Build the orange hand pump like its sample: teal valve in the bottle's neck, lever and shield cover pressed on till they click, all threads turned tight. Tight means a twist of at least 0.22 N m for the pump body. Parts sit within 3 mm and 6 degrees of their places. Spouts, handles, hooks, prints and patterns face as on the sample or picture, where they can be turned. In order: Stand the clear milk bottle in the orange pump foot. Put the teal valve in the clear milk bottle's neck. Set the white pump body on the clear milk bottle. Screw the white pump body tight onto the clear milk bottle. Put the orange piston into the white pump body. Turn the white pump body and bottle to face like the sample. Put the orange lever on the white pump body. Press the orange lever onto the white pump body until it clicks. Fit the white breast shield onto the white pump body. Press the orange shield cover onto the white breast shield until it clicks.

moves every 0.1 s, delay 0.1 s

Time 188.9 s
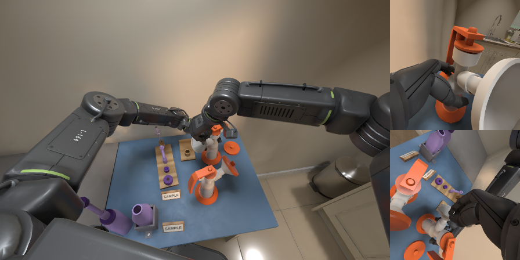C549 R508604335530592527405531498000t513537602i519544604m505543603r492534554l482533549e584547294 L518638351543563436416501445064t514496604i521418605m505420605r492466553l482467548e438568324

R523490530488506517500 Lt499495500i500504500m500505500
R526496533488506516500i500501500e505520497 L500499499499499501500t500496500i500506500m500505500
R524505529489506514500e501519499 Lt500496500i500505500m500505500
R519512522491506511500 Lt500497500i500505500m500505500
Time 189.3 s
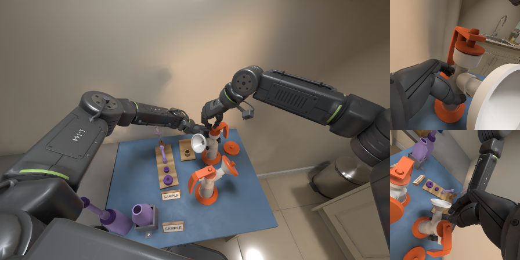C549 R516601346509599509400509503002t513532604i520547606m505546606r492534555l482533550e588554292 L518639351545562436419498441048t513488604i520425605m505428605r492466556l482467550e438568324

R512518513493504507500 L500500498t500497500i500505500m500505500
R506518507496502504500 Li500505500m500505500
R502513502 Lt500502500i500505500m500499500
Li500505500
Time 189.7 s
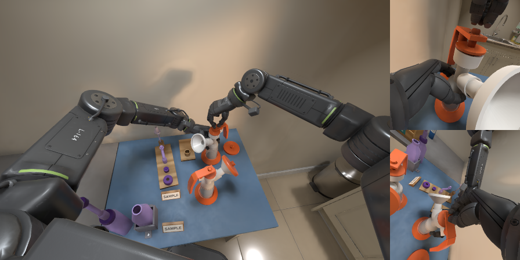C549 R520606351500600501400500507002t513532604i520547605m505546606r492534555l482533550e587559292 L518638351545562436419497441043t513487604i520431605m505432605r492466556l482467550e437567324

R500502498 Lt500499500i500501500m500501500
Rm501502500 Lt501482497i499508499m500510498r500500499l500500499
Lt503466490i498516497m499518496r500500497l500500498
R500502498 Lt504458482i498523495m499522493l501500498
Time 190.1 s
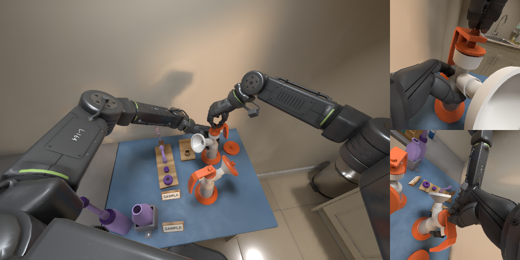C549 R520607351500600501400500507002t513532604i520547605m505545605r492534555l482533550e587560292 L518638351545562436419498441042t513486604i520432605m505431605r492466555l482467550e437567324

R500505498m500503501 Lt504460483l501500498
R500509498500501500500m500503502 Lt504459482i498525494m500522493r500500498l501499498
R500513498 Lt503466487i498521495m501518494r500500498
R501515498m500504504 Lt503468487r500500498l500500498
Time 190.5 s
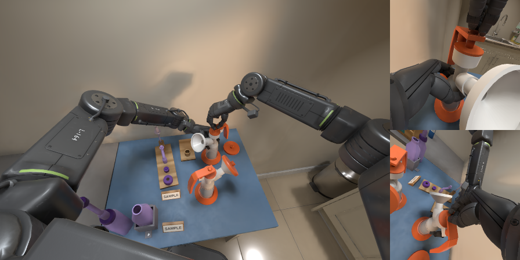C549 R519608351500600501400500508001t513532604i520547605m505544602r492534555l482533550e587561292 L518638351545562436419497441037t513483604i520433605m504434605r492466552l483467547e438567324

R502513498500500499500m500506505 Lt504464485i498523495m501520493r500500498l500500498
R502512499 Lt504461482i497526494m500523492r499500498
R502510499t500501500m501507506 Li497526493r499500498l500500498
Rm501508506 Lr500500498
R502510499m501509506 Lr500499498l500499498
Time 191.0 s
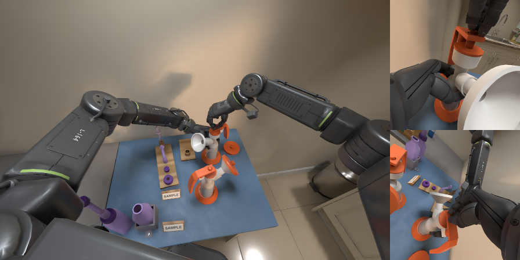C549 R520608352500600502400500508001t513531605i520546605m505543603r492534555l482533550e587561293 L519638352545562436419497441036t512482604i520433605m503434605r492466549l482466544e438568325

Rm501510507
hold
Rm501511507
Rm501512508
Rt500502500m501513508
R502509499m501514508 L500501500
Rm501515508 L500503500
Rm501516508 L500505500
Rm501516508 L500507500t503464485i498524494m501520493r500499499
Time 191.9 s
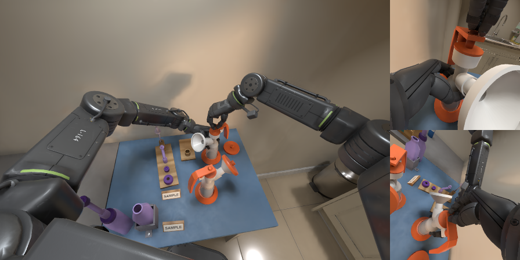C549 R520608352500600502400500508000t513533605i520547605m505543603r492534555l482533550e587561293 L519639352545562436419498441036t513483604i520433605m504434605r492465547l482465543e438568325

Rt500499500m501517508 L500508500500502500500t504460482i498525493m501522492
L500507500500503500500
R502510499m501518508 L500506499500504500500t502460482
L501505499500505501500m499521493
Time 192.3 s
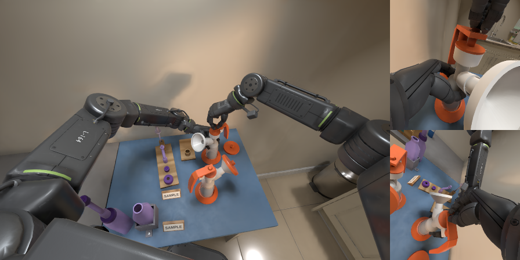C549 R520608352500600502400500508000t513532605i520547605m505543603r492534555l482533550e587561293 L519639353544562435418499443036t515483604i522433605m506435605r492464547l482465543e440570325

Rm502519509 L501505499500505501500
L501505499500505501500
Rm502520509 L500506499500504501500
Rm502521508
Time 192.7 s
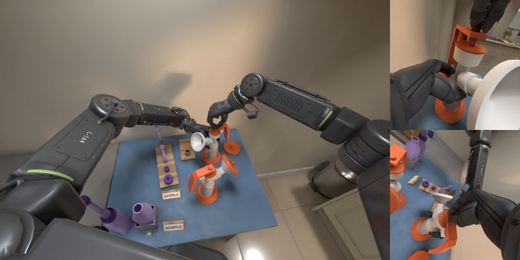C549 R520608352500600502400500508001t513532605i520547605m505543604r492534555l482533550e587561293 L519639353541562433415499447036t516483604i522433605m507435605r492464547l482465543e442570325

L500506498499503501500
Rm502522508
Rm502522508 Lt499459481m498520493
Rm502523508 L500506498500502501500
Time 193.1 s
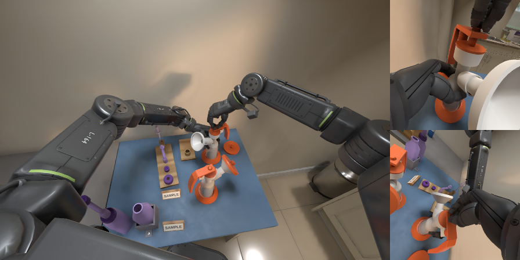C549 R520608352500600502400499508001t513532605i520547605m505544604r492534555l482533550e587561293 L519639353539562432414499449037t516483604i522434605m507435605r492464547l482465543e443571325

hold
Rm502523508
Rm502523508
Rm502524508
hold
R501509500t500498500i500502500m502527507 Lt498459481i496524494
R501501500t500492500i500508500m501534505
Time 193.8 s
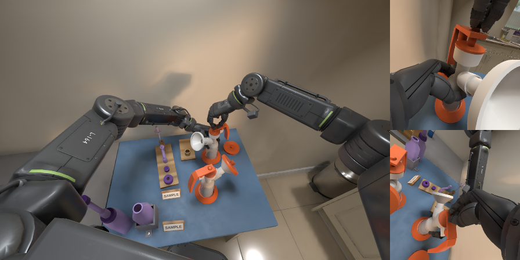C549 R520608352500600502400499508001t513532605i520547605m505545604r492534555l482533550e587561293 L519639353539562432413499450036t516483604i522434605m506435605r492464547l482465543e444571326

R502490500499501499500t500487500i500513500m501542502
R507479502501504499500m500540500
R515469504504509500500m499501498 Lt503459481i497523494m498521493
R525473506506514500500m499481498e522482489 L500505498
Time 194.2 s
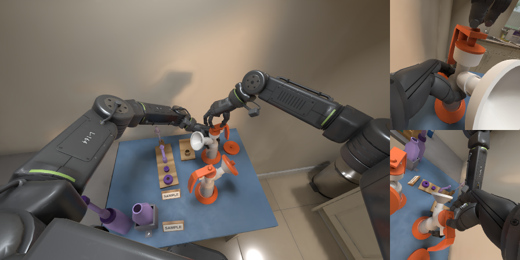C549 R520606352500600502400500509031t513523605i520556605m506578609r492534555l482533550e588560293 L519639353539562432413499450036t515484604i521434605m506435604r492464547l482465543e444571325

R533483509506518501500m500477499e526487484 L500505498
R539499512505520501500m500485498e525494483
R543513513504521501500
R542525513503522501500
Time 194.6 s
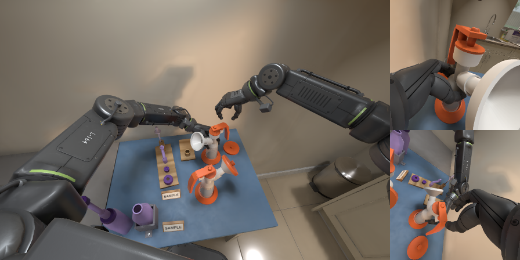C549 R531599355501600509404498529030t513518605i520560605m506563606r492534555l482533550e597555287 L519640352538562432413499450036t516483604i521434605m505435605r492464547l482465543e444571325

R539533512501522502500 L499506498
R534540512500522502500
R528546511499522502500
R520550510498522501500e499517498
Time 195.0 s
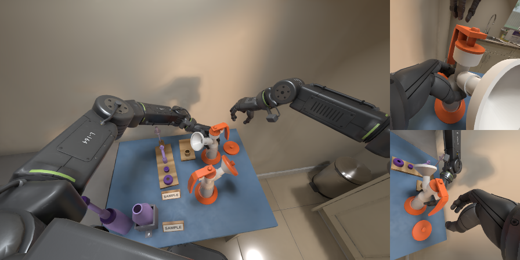C549 R543607359501599510414496550029t513519605i520560605m505560605r492534555l482533550e603559282 L519639352539562432413499450036t516483604i521434605m505435605r492464547l482465543e444571325

R512553508497522501500e494517502
R502555506496522501500e488518506
R494556504496521501500e483520509
R490554502496520501500e480521511
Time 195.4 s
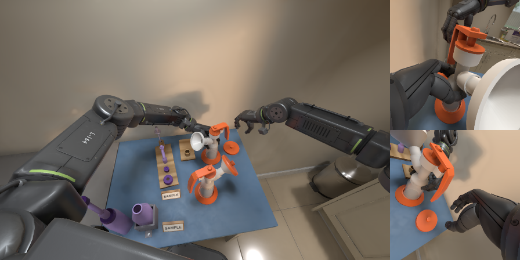C549 R551627363502600506433497574029t513519605i520560605m505560605r492534555l482533550e602566282 L519639352539562432413500450036t516483604i521434605m505435605r492464547l482465543e443571325

R489549501496518501500
R490540501496515501500 Lt501459481m499520493
R492531501497511501500
R495519501
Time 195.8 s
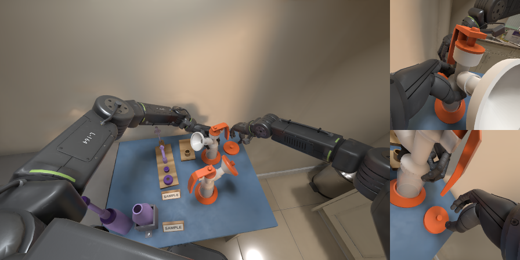C549 R548645363501600500451500587029t513519605i520560605m505560605r492534555l482533550e596573285 L519640352539562432413500450036t516483604i521434605m506435605r492464547l482465543e444571325

R498508500500503500500
hold
hold
hold
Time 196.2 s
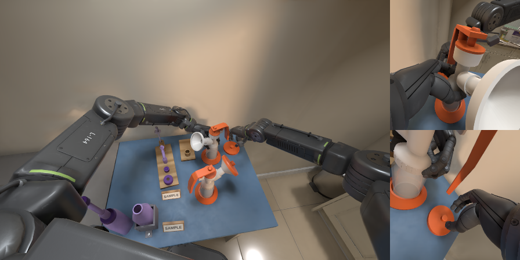C549 R546649363500600499456501590029t513519605i520560605m505560605r492534555l482533550e593576285 L519640352539562432413499450036t516483604i521434605m506435605r492464547l482465543e444571325

R499511501501500500500t500502500i500498500m500498500
R498521501t500505499
R498527501501500500500t500502500
R499524501t500506498i500497499m500497499
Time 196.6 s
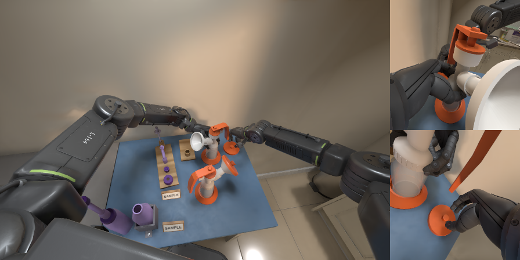C549 R546652364500600499456501590026t513520605i520559605m505559605r492534555l482533550e592578285 L519640352539562432413499450036t516483604i521434605m506435605r492464547l482465543e444571325

R500515500t500499500i500499500m500499500
hold
hold
Rt500501500i500498500m500498500
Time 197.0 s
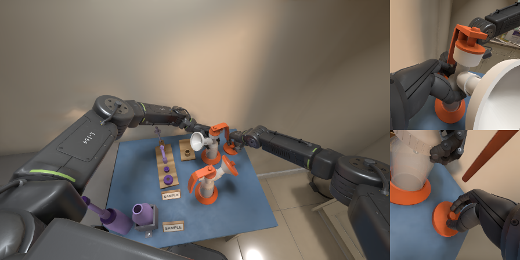C549 R546659364500600500456500590021t513523604i520557605m505557605r492534555l482533550e589581285 L519640352539562432413499450036t516483604i521434605m506435605r492464547l482465543e444571325

Rt500504500i500495500m500495500
hold
Rt500504500i500495500m500495500
Rt500503500i500495500m500495500
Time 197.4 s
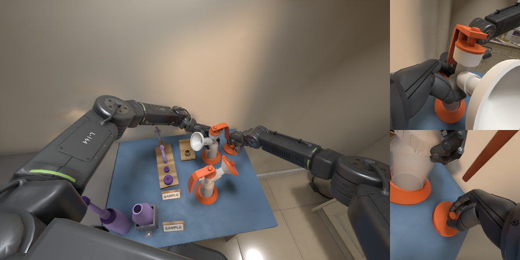C549 R546659364500600500456500590016t513525604i520553605m505553605r492534555l482533550e589581285 L519640352539562432413499450036t516483604i521434605m506435605r492464547l482465543e444571325

Rt500503500i500495500m500495500
Rt500499500i500499500m500497500
Rt501508498i499497499m500498499r500500499
Rt502516495i499494497m499495497r500500498l500500498
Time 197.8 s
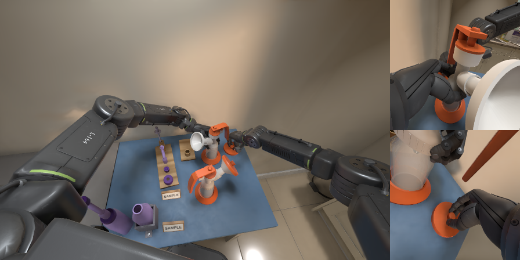C549 R546659364500600500456500590013t513524605i520550606m505549606r492534555l482533550e589581285 L519640352539562432413499450036t516483604i521434605m506435605r492464547l482465543e444571325

Rt502522492i498491496m499492495r500500497l501500498 Lt500459481
Ri498490496
Ri498489496m500491496r500500498l501501498
Rr500500498
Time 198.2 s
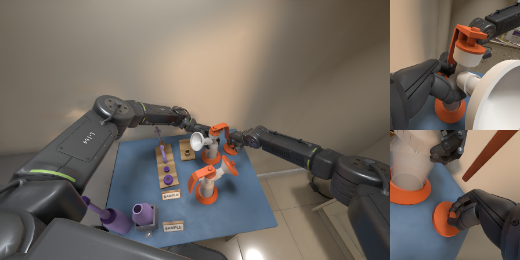C549 R546659364500600500456500590009t513528604i520550605m505549604r492534553l482533548e589581285 L519640352539562432413499450036t515483604i521434605m506435605r492464547l482465543e444571325

Rr500500498l500500498
Rr500500498l500500498
hold
Rr500500498l500500498
hold
R499500500
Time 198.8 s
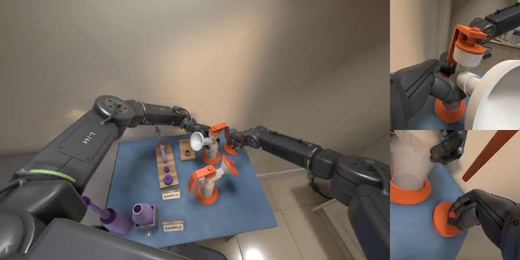C549 R546659364500600500456500590009t513528604i520550605m505549605r492533549l482534545e589581285 L519640352539562432413499450036t515483604i521434605m506435605r492464547l482465543e444571325

Rr500501499l500501499
hold
hold
R500491499
R501481499500499500500r500501499l500501499
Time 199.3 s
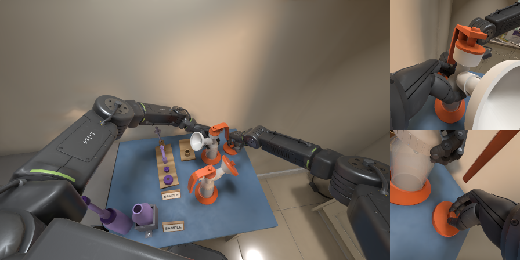C549 R546659364500600500456500590009t513528604i520550605m505549605r492534548l482534543e589581285 L519640352539562432413499450036t515483604i521434605m506435605r492464547l482465543e444571325

R505468500500496498500e513479501
R510459501501492496500e516473500
R516451501501487494500e518468499
R520444500500484493500r499501499
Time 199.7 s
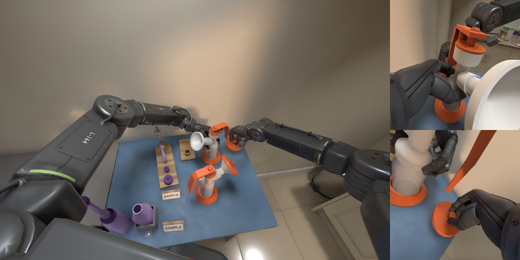C549 R547649364503600501453501588009t513528604i520550605m505549605r492535547l482535543e593575285 L519639352539562432413499450036t515483604i521434605m506435605r492464547l482465543e444571325

R521440499500482492500
R518439498500480492500
R509439493501480491500
R499441488502480490500e511467495
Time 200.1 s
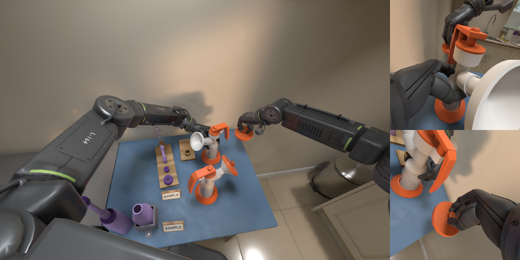C549 R555627364513599504434506575009t513528604i520550605m505549605r491536547l481535543e600564284 L519640352539562432413499450036t515483604i521434605m506435605r492464547l482465543e444571325

R490443483502480489500e508465496
R483446480503480488500
R473451477503481487500
R463456473503482486500
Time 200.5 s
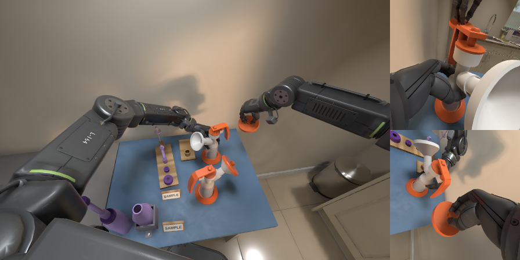C549 R552607358524596512419513557009t513528604i520550605m505549605r491536547l481535543e603552282 L519640352538562432413499450036t515483604i521434605m506435605r492464547l482465543e444571325

R455463470503484486500
R450469469503485486500
R445477469503486486500e471474518
R442485470503487485500e463474521
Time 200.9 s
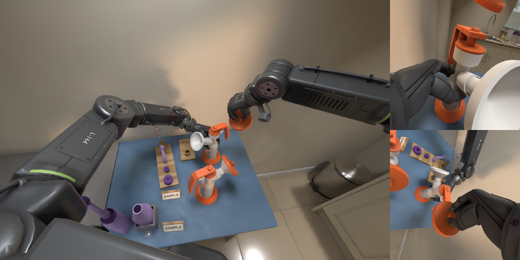C549 R537594349537590522413526541009t513528604i520550605m505549605r491536547l481535543e600542284 L519640352538562432413499450036t515483604i521434605m506435605r492464547l482465543e444571325

R440495471503488484500e453476524
R439503473503489483500
R439512476503489482500
R441521481502490481500e427491523
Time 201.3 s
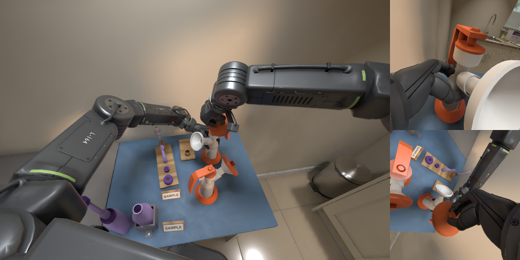C549 R516592339550580532414542530009t513528604i520550605m505549605r491536547l481535543e585534292 L519640352538562432413499450036t515483604i521434605m506435605r492464547l482465543e444571325

R447532488502492480500e424508521
R453540495502493480500e428530518
R463546501501494481500e440546513
R473546505501495483500e449546507
